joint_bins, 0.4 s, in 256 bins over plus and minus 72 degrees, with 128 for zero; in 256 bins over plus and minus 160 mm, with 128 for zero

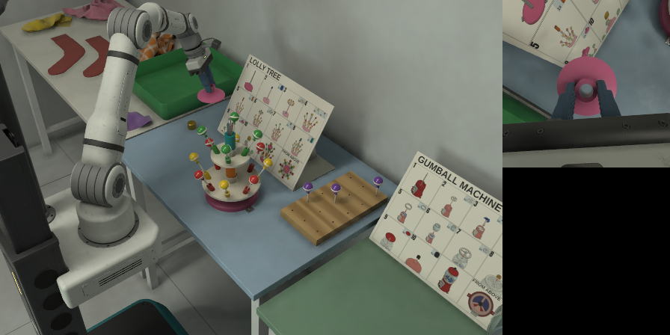R joints -35 37 82 -23 62 -80, 608 286 199, 20 -27 -94, -81 -59 0, 29. Torso joints 469. Base. Camera -301 -1086 1191, 48 60 -64, 78 -62 0

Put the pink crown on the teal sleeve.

138 104 150 129 125 116 46 128 128 128 128
